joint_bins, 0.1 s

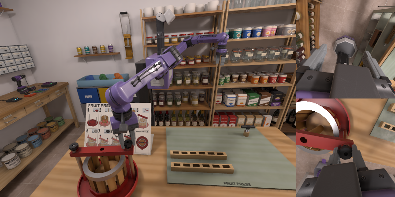R joints 133 49 -98 73 81 -89 140, 50 -782 245, 0 0 -100, 80 60 0, 33. L joints 131 39 59 86 -24 -110 87, 540 216 370, 1 0 -100, 22 -98 0, 94. Torso joints 836. Base. Camera 271 -1178 625, -27 88 -40, 96 26 -7

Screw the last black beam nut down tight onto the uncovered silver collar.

128 128 128 128 128 128 128 129 128 128 128 128 128 128 128 255 128 128 128 128
